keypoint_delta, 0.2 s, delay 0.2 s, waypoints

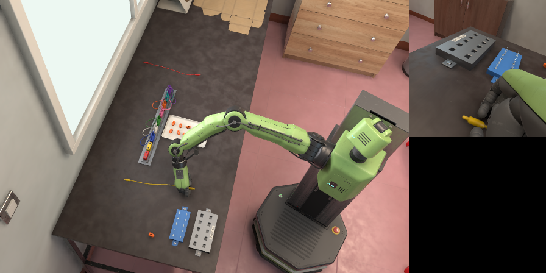R 58 1672 772, 32 95 -3, -9 0 -100, 7, tips 17 31 106, 18 63 108, 7 43 74, -10 40 66. Base. Camera 1669, 6 84 53, 100 -7 0

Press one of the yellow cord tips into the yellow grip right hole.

R501503500498500493499500507t501513494i502487493m500500497r500500497 B499500500
